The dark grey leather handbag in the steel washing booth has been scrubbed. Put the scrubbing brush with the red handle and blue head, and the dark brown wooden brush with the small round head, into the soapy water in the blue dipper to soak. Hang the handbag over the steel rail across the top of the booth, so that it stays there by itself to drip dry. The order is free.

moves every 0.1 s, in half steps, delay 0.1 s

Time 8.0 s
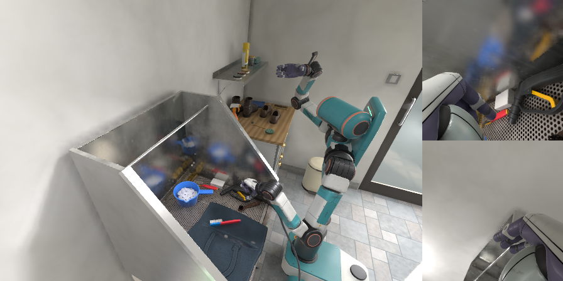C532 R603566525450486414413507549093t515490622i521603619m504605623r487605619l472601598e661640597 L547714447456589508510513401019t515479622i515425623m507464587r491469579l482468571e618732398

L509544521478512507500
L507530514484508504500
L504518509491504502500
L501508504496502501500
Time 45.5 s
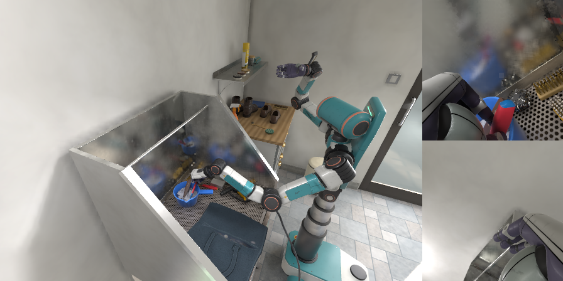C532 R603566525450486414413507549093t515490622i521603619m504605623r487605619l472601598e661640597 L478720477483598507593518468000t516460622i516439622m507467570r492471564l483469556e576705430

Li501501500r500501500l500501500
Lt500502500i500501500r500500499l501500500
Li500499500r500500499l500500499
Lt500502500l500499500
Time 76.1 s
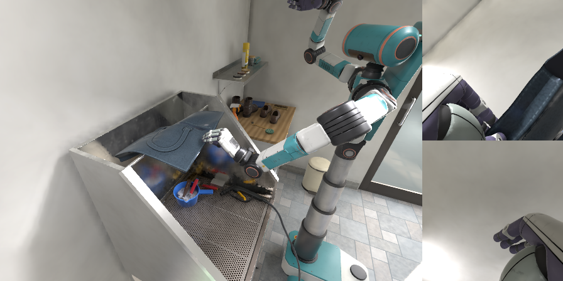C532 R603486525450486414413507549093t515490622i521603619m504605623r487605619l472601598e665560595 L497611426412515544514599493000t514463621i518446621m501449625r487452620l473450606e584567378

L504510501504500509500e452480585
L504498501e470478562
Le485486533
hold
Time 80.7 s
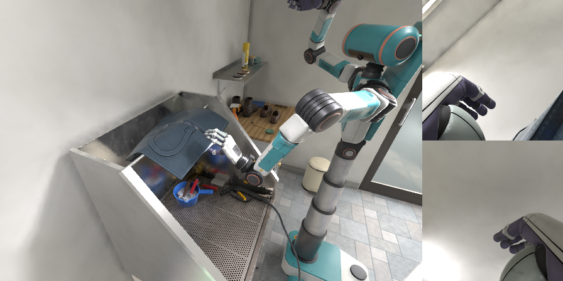C532 R603486525450486414413507549093t515490622i521603619m504605623r487605619l472601598e665560595 L500613425411510545509600495070t515495622i521410622m504410623r487409620l472410604e578564387

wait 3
Lt500502500i500497500m500498500r500498500l500497499
Lt500506500i500494499m500494500r500494500l500495498
Lt500511500i500492498m500491500r500491500l500493497
Lt500511500i500491498m500489500r500490500l500493496
Lt500510500i500492497m500490500r500494501l499493496
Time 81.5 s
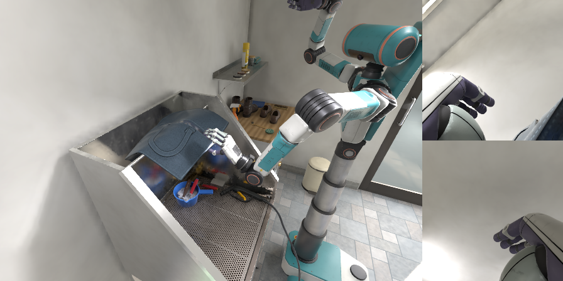C532 R603486525450486414413507549093t515490622i521603619m504605623r487605619l472601598e665560595 L500613425411510545509600495085t515503622i521404621m504403623r487402620l472404601e578564387

Lt500505500
Lr500498500
Lr500497499
hold
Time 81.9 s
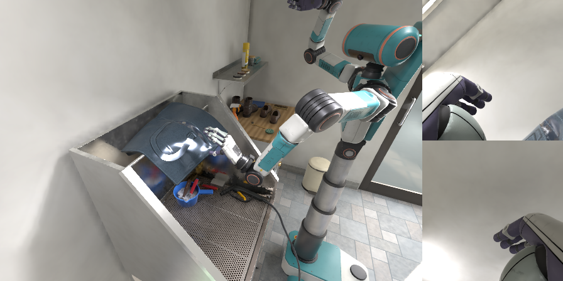C532 R603486525450486414413507549093t515490622i521603619m504605623r487605619l472601598e665560595 L500613425411510545509600495093t515510622i521397619m504395623r487397620l472398598e578564387

hold
Lr500499500
hold
hold
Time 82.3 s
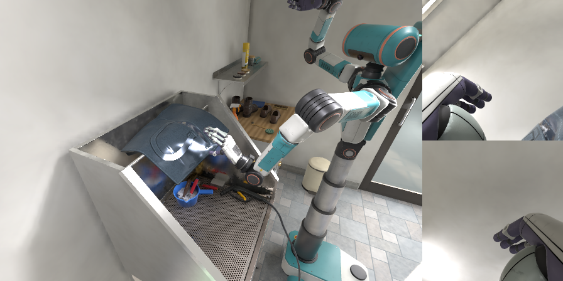C532 R603486525450486414413507549093t515490622i521603619m504605623r487605619l472601598e665560595 L500613425411510545509600495093t515510622i521397619m504395623r487395619l472398598e578564387

hold
hold
hold
hold
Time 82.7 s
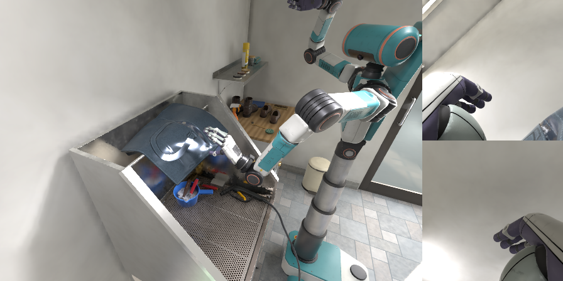C532 R603486525450486414413507549093t515490622i521603619m504605623r487605619l472601598e665560595 L500613425411510545509600495093t515510622i521397619m504395623r487394620l472398598e578564387

hold
hold
hold
hold
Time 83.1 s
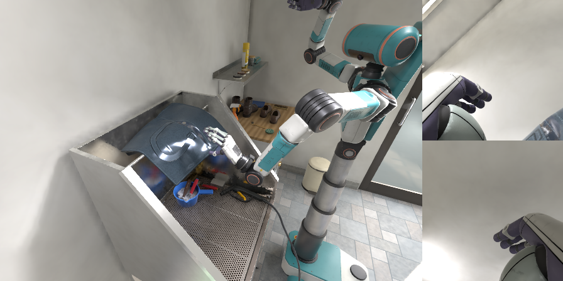C532 R603486525450486414413507549093t515490622i521603619m504605623r487605619l472601598e665560595 L500613425411510545509600495093t515510622i521397619m504395623r487394620l472398598e578564387

hold
hold
hold
hold
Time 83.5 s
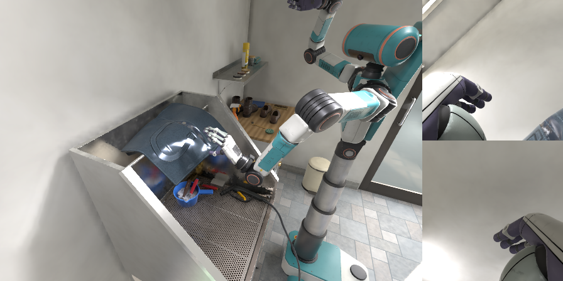C532 R603486525450486414413507549093t515490622i521603619m504605623r487605619l472601598e665560595 L500613425411510545509600495093t515510622i521397619m504395623r487394620l472398598e578564387

hold
hold
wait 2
L514498493
L528496487e518498470
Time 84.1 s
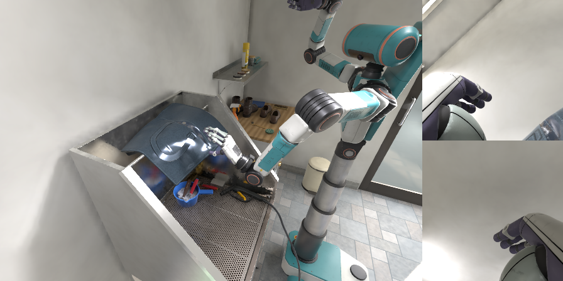C532 R603486525450486414413507549093t515490622i521603619m504605623r487605619l472601598e665560595 L500613425411510545509600495093t515510622i521397619m504395623r487394620l471398598e579564387

L535494482e528500454
L538494481e527500457
L543494478e539502446
L548494473e553512431
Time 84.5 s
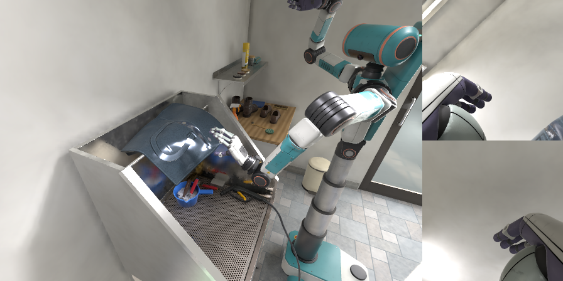C532 R603486525450486414413507549093t515490622i521603619m504605623r487605619l472601598e665560595 L508612421411510544509600495093t515510622i521397619m504395623r487394620l471398598e586564376

L560492468e561510429
L569492464e549488453
L568492468e528474480
L558492474e522474487
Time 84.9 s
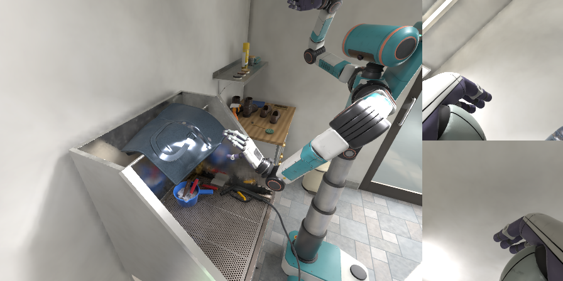C532 R603486524450486414413507549093t515490622i521603619m504605623r487605619l472601598e665561595 L521611414411510544509599496093t515510622i521397619m504395623r487394620l471398598e596561366

L538494481500500502500e518486488
L519496488e510496492
L508498494e505500495
hold
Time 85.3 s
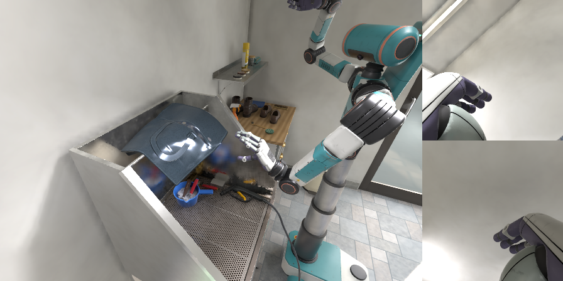C532 R603486525450486414413507549093t515490622i521603619m504605623r487605619l472601598e665560595 L529610411411509544508600495093t515510622i521397619m504395623r487394620l471398598e599560364

hold
hold
hold
R500502500 L500504498e508510492
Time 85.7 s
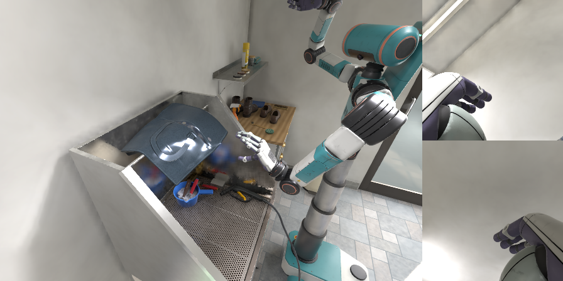C532 R603486525450486414413507549093t515490622i521603619m504605623r487605619l472601598e665560595 L529610411411509544508600495093t515510622i521397619m504395623r487394620l471398598e599560363

R500510500e500512500 L500510498e519522482
R502518499e500518500 L502518500e521534481
R502524499e500526500 L502524500e519540482
R502532500e500532500 L500532500e516544486
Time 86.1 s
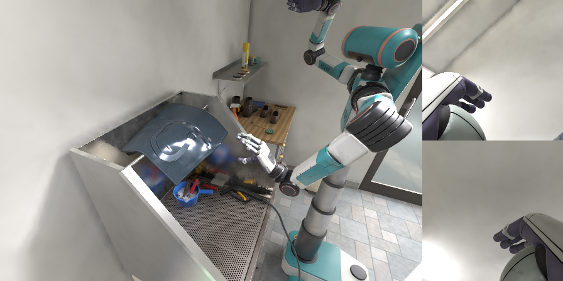C532 R603489525450486414413507549093t515490622i521603619m504605623r487605619l472601598e665564595 L529613411411509544508600495093t515510622i521397619m504395623r487394620l471398598e603567360

R500540500e500540500 L500540500e513550489
R500546500e500546500 L500546500e511556488
R500550500e501550502 L500550498e511560488
R502548500e501546502 L500546500e508554492
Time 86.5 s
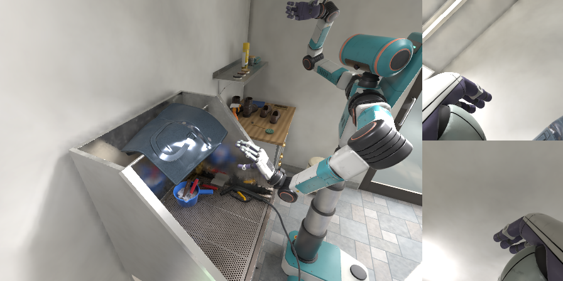C532 R603499525450486414413507549093t515490622i521603619m504605623r487605619l472601598e665574595 L528623411411509544508600495093t515510622i521397619m504395623r487394620l471398598e606579357

R502542500e501540502 L502542500e505546495
R502532500e500532500 L502532500e505534497
R500532500e500534500 L502532500e505536497
R500538500e500538500 L500538500e502540499
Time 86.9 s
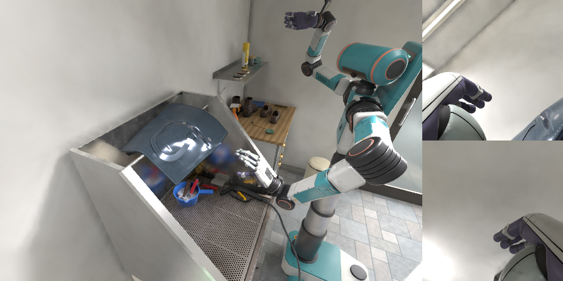C532 R603508525450486414413507549093t515490622i521603619m504605623r487605619l472601598e665583595 L529631411411509544508600495093t515510622i521397619m504395623r487394620l471398598e607589356

R500542500e500542500 L500542500e502544499
R500542500e498542500 L500544500e502544499
R502542500e498544500 L502544500e502544499
R502544499e498544501 L502542500e502544499
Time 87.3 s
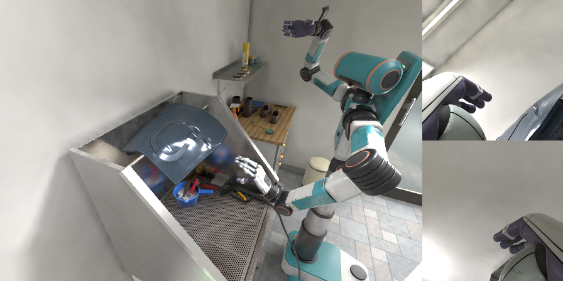C532 R603517525450486414413507549093t515490622i521603619m504605623r487605619l472601598e665592595 L528641411411510544508600495093t515510622i521397619m504395623r487394620l471398598e607599356

R500542498e500540502 L500540500e502542499
R500538500e500538502 L500538498e502540499
R500534500e498536500 L500534498e500534500
R502538500e498538500 L500538500e500536500
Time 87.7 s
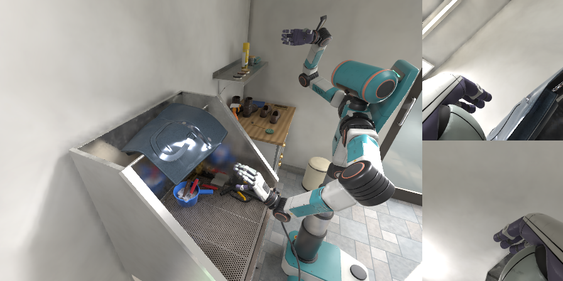C532 R603526525450486414413507549093t515490622i521603619m504605623r487605619l472601598e665601596 L529650411411509544508600495093t515510622i521397619m504395623r487394620l471398598e608608356

R500542500e498542501 L500544500e500542500
R500540500e498542501 L502542500e500542500
R500540500e498542501 L502540500e500540500
R502542500e498544501 L500542500e500542500
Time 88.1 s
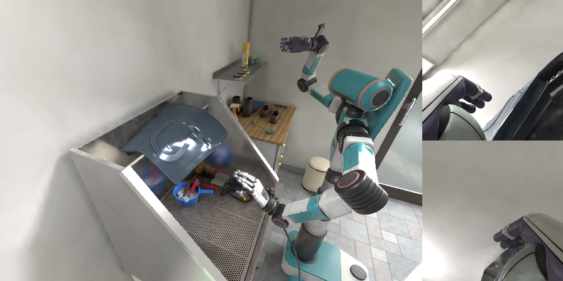C532 R603535525450486414413507549093t515490622i521603619m504605623r487605619l472601598e665610596 L529659411411509544508600495093t515510622i521397619m504395623r487394620l471398598e607617356

R502544500e498544501 L500542500e500542500
R500542500e496542501 L500542500e500540500
R500540500e496540501 L500540500e498538501
R502538500e498540501 L500540500e498538501
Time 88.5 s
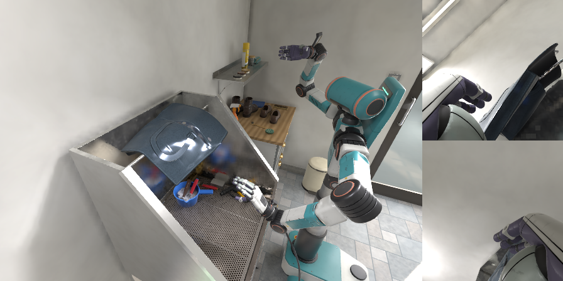C532 R603545525450486414413507549093t515490622i521603619m504605623r487605619l472601598e664620596 L528669411411509544508600495093t515510622i521397619m504395623r487394620l471398598e607626356

R502542500e498542501 L500542500e500540500
R500544500e495544503 L502544500e500542500
R500542500e495542503 L500542500e498538501
R500540498e495538503 L500540498e498536501
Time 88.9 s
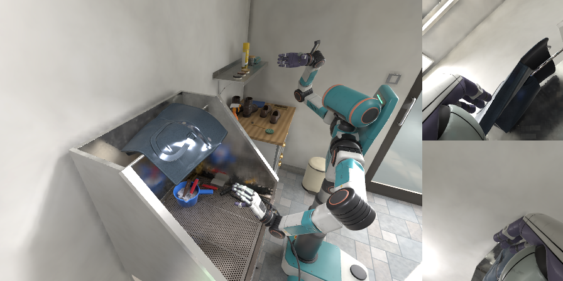C532 R603554525450486414413507549093t515490622i521603619m504605623r487605619l472601598e663629597 L529678411411509544508600495093t515510622i521397619m504395623r487394620l471398598e607635356

R502534499e498534501 L500534498e500532502
R502536499e496536501 L502534500e500532502
R502536500e494536500 L502534500e498532501
R500530500e494532500 L500532500e500528502
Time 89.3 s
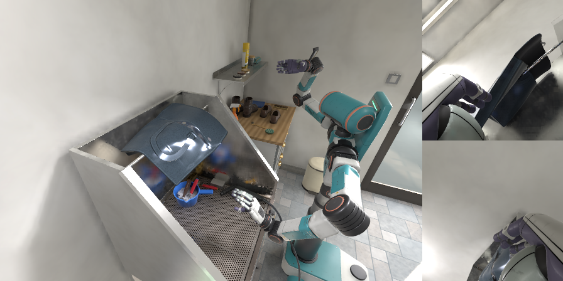C532 R603563525450486414413507549093t515490622i521603619m504605623r487605619l472601598e662637597 L529686411411509544508600495093t515510622i521397619m504395623r487394620l471398598e606643357

R502522499e494524500 L500522500e500522502
R502516499e494518499 L502516500e500516500
R502508499 Le502508499
hold
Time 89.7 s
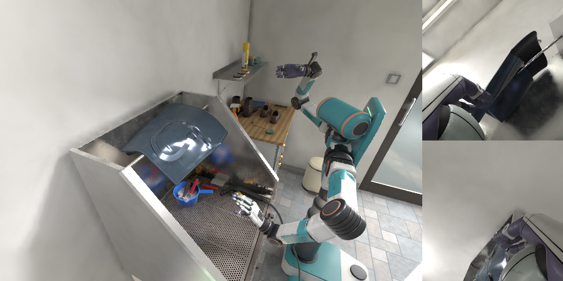C532 R603567525450486414413507549093t515490622i521603619m504605623r487605619l472601598e661641597 L529691411411509544508600495093t515510622i521397619m504395623r487394620l471398598e606646357

hold
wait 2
R502500500
Lm500501500
Li498500500m500512501r500504501l500501501
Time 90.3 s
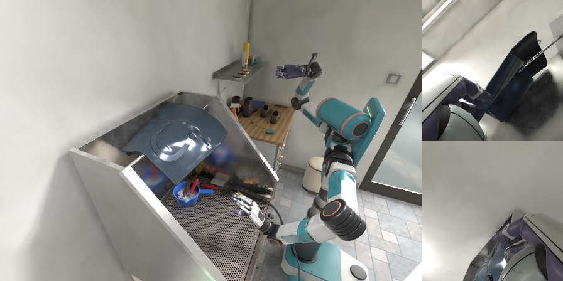C532 R603567525450486414413507549093t515490622i521603619m504605623r487605619l472601598e661641597 L529691411411509544508600495093t515510622i521397619m504395623r487394620l471398598e606646357

Li496500500m501542493r500534501l501516506
Li495500499m501556481r502559487l505545503
Lm502552469r504564463l508561485
Lr504543458l508551472
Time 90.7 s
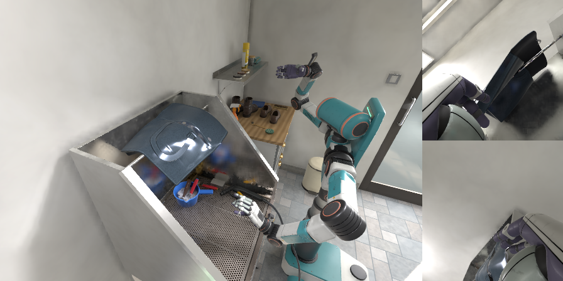C532 R603567525450486414413507549093t515490622i521603619m504605623r487605619l472601598e661641597 L529691411411509544508600495072t515510622i516397619m504449607r489450610l476439603e606646357

Lm502511484r502517473l506528469
Lm500506492r501503489l503509485
Lm500503493r500501495l502503492
L495502503499502498500t500497500i500503501l501501496
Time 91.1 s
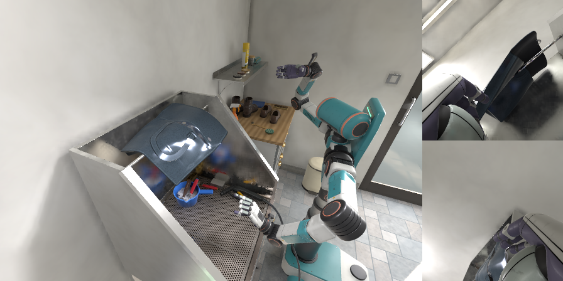C532 R603567525450486414413507549093t515490622i521603619m504605623r487605619l472601598e661641597 L529691411411509544508600495065t515510622i516397619m506463590r491467581l481467574e606646357

L486502507496502493500t500495500i500504501
L474502514491504487500l501500498
L459504525486508482500t500496500i500503501
L449506530483510477500t500496500i499500500
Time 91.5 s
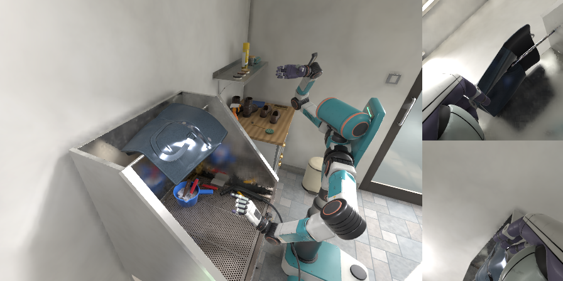C532 R603567525450486414413507549093t515490622i521603619m504605623r487605619l472601598e661641597 L523692414414520547517598488058t515505622i516401620m506463587r491468579l481468571e606645357

L444508533482510475500t500496500
L440508534480512472500t500496500i500502501
L439508536480512472500t500495500i500504501
L439508536480512472500i500504501
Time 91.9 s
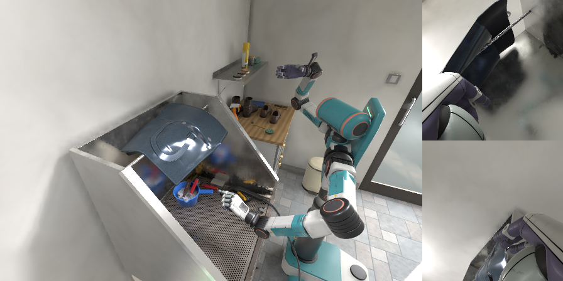C532 R603567525450486414413507549093t515490622i521603619m504605623r487605619l472601598e661641597 L510695422425543549534590473052t515500622i515403620m506463587r491468579l481468571e605646357

L441510539480510472500t500496500i500504501
L448508532483508477500t500496500
L464506522487504484500
L476504514493500488500t500497500i500503501
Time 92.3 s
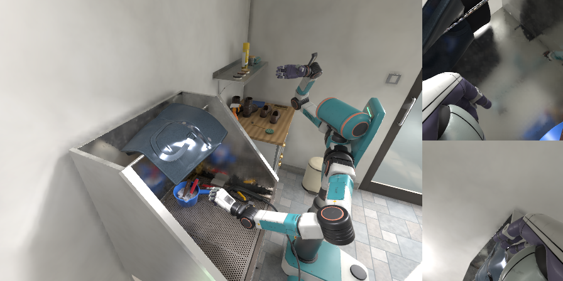C532 R603567525450486414413507549093t515490622i521603619m504605623r487605619l472601598e661641597 L499698429436561547547579460046t515495622i515406621m506463587r491468579l481468571e603657357

L482502514494500490500i500504501
L481504512494500492500t500498500i500504501
L479504511492500492500t500498500i500505501
L480504513494500492500t500498500i500505501
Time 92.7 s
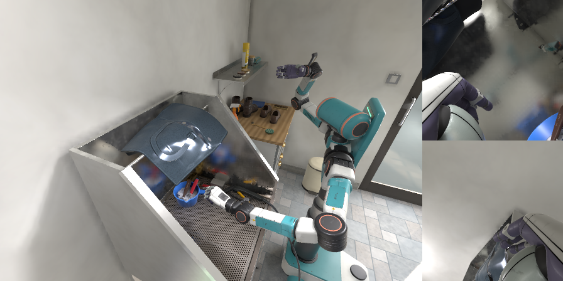C532 R603567525450486414413507549093t515490622i521603619m504605623r487605619l472601598e661641597 L495699431441568544552573456041t515493622i515411622m506463587r491468579l481468571e602667358

L482502512496500493500t500498500i500505501
L487502509496500493500i500504500
L488498507497498495500t500498500i500506500
L489502510497498495500i499505500
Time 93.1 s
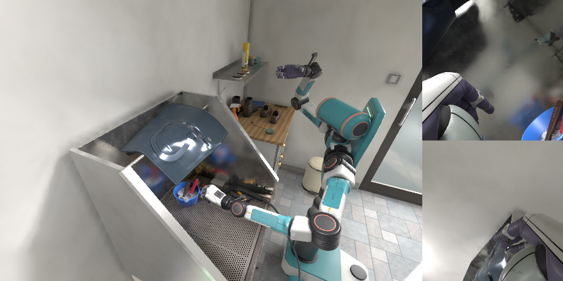C532 R603567525450486414413507549093t515490622i521603619m504605623r487605619l472601598e661641597 L492700433444572541556569455036t515491622i516417623m506463587r491468579l481468571e599667361

L489504512497500495500t499498500i499507500
L487500509495498495500t500497500i500507500
L488500507495498495500t500497500
L489502510497500495500t500496500i500505500
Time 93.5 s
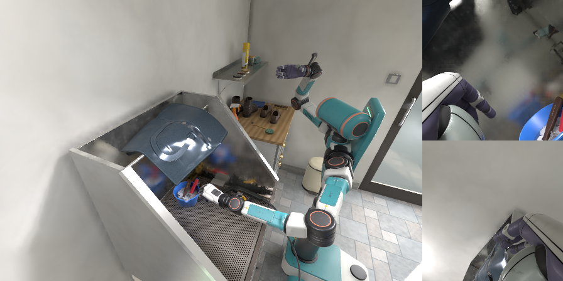C532 R603567525450486414413507549093t515490622i521603619m504605623r487605619l472601598e661641597 L489701436447575539559566454029t515488622i515425623m506463587r491468579l481468571e595664363

L489504510497500495500t500496500
L489504510495498495500t500496500i499503500
L482504514492494492500t500496500i500504500
L471508524488490489500t500496500i500504500
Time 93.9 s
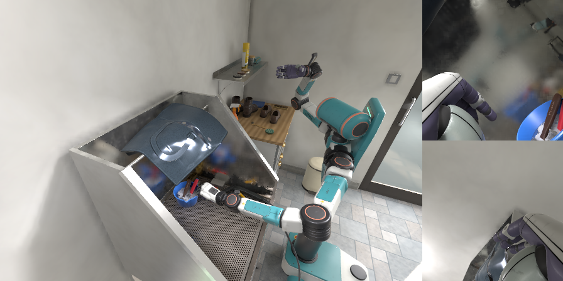C532 R603567525450486414413507549093t515490622i521603619m504605623r487605619l472601598e661641597 L486702438450579535563561452023t515484622i515429623m506463587r491468579l481468571e591660367

L466510528487488486500t500496500i500504500
L463514530487484484500t500495500i500504500
L459514533486478484500t500495500i500505500
L460518537483474485500t500495500i501505500
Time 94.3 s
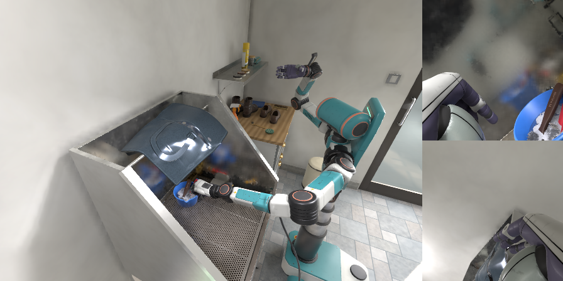C532 R603567525450486414413507549093t515490622i521603619m504605623r487605619l472601598e661641597 L478705444456587521575549456015t515478622i515434623m506463587r491468579l481468571e580651378

L463520540483472487500t500495500i501505500
L468520537485470488500t500495500i501505499e460498568
L470518536486470490500t500495500i501505499e462512567
Re500500500 L469520533485470492500t500494499i500504499e465516574
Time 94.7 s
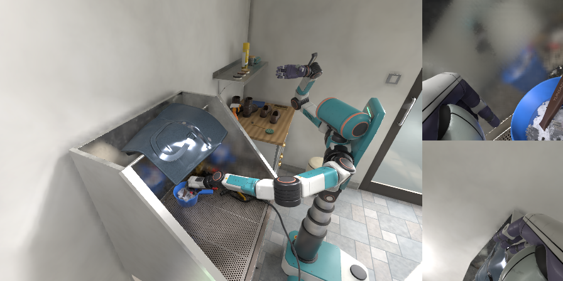C532 R603567525450486414413507549093t515490622i521603619m504605623r487605619l472601598e661641597 L470710451462592502588537469006t515473622i516440622m506463587r491468579l481468571e571649394

L468518535484470492500t500494500i499497501e467518582
L471518534486470490500t500495500
L471520532486472490500t500496500
L475514527487476493500t499495500i500502500
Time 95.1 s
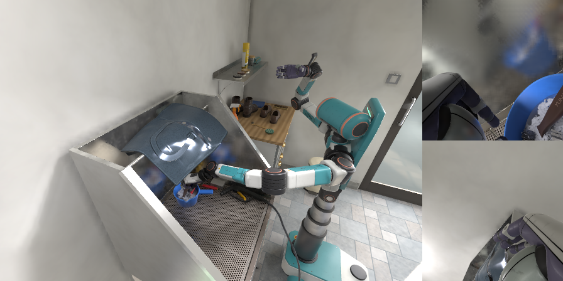C532 R603567525450486414413507549093t515490622i521603619m504605623r487605619l472601598e661641597 L463714458471594484595527486001t515467622i516438622m506463587r491468579l481468571e564653413

L482510520491482496500t500495500i501504499
L491504512494488499500t500495500i501505499
L495502505t500495500
L498500501500498500500t500496500i499496501
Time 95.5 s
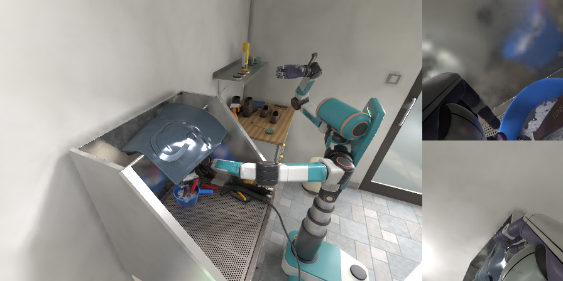C532 R603567525450486414413507549093t515490622i521603619m504605623r487605619l472601598e661641597 L461716461475594477597524494000t515461622i517442621m506463587r491468579l481468571e562655424

Lt499496500i499497501
L500498500t500496500i500501500
hold
Lt500496499i501504499
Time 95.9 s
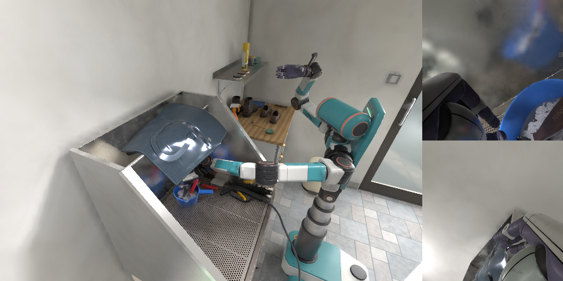C532 R603567525450486414413507549093t515490622i521603619m504605623r487605619l472601598e661641597 L460716461476594477597524494000t515459623i516442622m506463587r491468579l481468571e562656425

L497510497i501504499
L491526494
L488542491i500501500
L486548490
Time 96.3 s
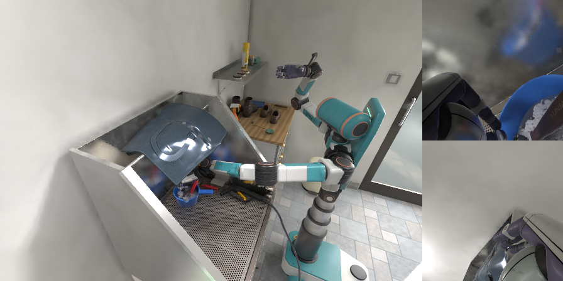C532 R603567525450486414413507549093t515490622i521603619m504605623r487605619l472601598e661641597 L459722460476594477597524494000t516459623i517445621m506463587r491468579l481468571e562660427

L489544493i500501500
L497532497t500498499i500501500
L500522500t500494498i501504499m500502498r500501498l501500499
L500520500m501502496r500501496l501501496
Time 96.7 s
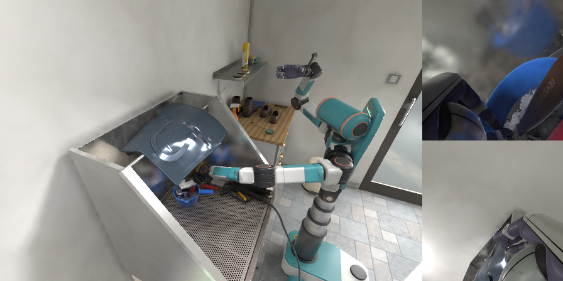C532 R603567525450486414413507549093t515490622i521603619m504605623r487605619l472601598e661641597 L457729459476594477597524494000t516459623i517445621m506463587r491468578l482468570e562665430

L502522500t500493498
L502522500i500503499m501502496r500501496l501501496
L501516502t500493498m500502496r500501496l501500497
L501512502t500489496i501507498r500501496
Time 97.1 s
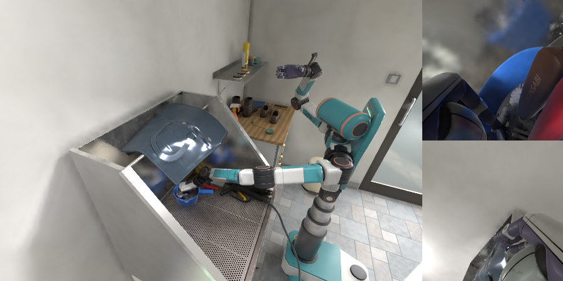C532 R603567525450486414413507549093t515490622i521603619m504605623r487605619l472601598e661641597 L457734459476594477597524494000t516458623i517446620m507463584r491470574l482469566e562668431

L500508500t500487495i501508497
Lt500487495i501509497m500502497
Lt501485494i502510496r500500498
Lt501484493i502511496m500502497
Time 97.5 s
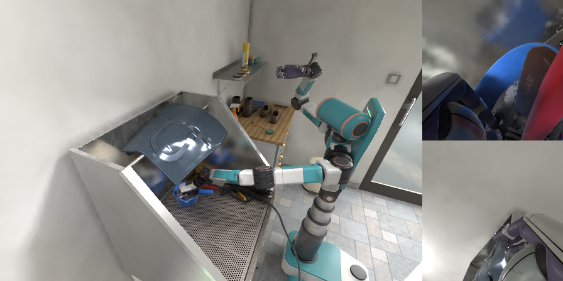C532 R603567525450486414413507549093t515490622i521603619m504605623r487605619l472601598e661641597 L457735459475594477597524494000t516458623i517447620m506464582r492470572l482469564e562669432

Lt501483493i502512495r500500498l501500500
L502488500t502482492i502513495m500502497r500500498l501500499
L502470500t502481491i503515494r500501497
L504454501t502480491m501502497e498462485
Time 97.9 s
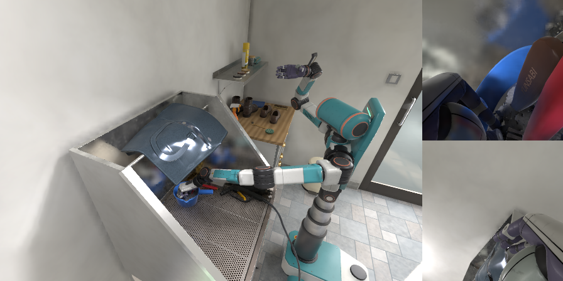C532 R603567525450486414413507549093t515490622i521603619m504605623r487605619l472601598e661641597 L457732459475594477597524494000t516457622i519448620m506464581r492470571l483469563e562667431

L509444504t502478490i502517492m501502497r500500497l501500499
L511438505t503476489i504518492m501502496r500500497
L513440505t503475488i504519491l501500499
L511454505t503474487i504519491r500500497
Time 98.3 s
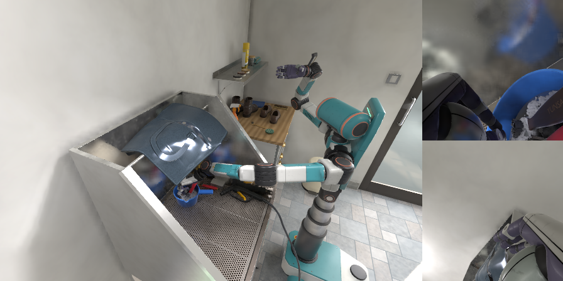C532 R603567525450486414413507549093t515490622i521603619m504605623r487605619l472601598e661641597 L460720460475594477597524494000t515457623i517449620m506464580r492470569l483469561e562658426

L507472504t501489495i502507497m500501496r500501496l501500497
L504488501t500494497i501502499r500500496l501500496
L500496498t500496498i500500499r499500499l501500501
Li500502499m500502498r499499501l501500504
